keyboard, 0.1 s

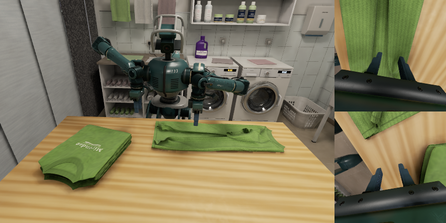R -157 493 973, 0 100 0, -20 0 -98, 42. L 153 492 844, 0 100 0, -13 0 -99, 42. Base. Camera 621, 1 46 89, 100 -2 0

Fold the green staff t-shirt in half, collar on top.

R> d5 f2 w2 e4 L> a8 f2 s3 e3
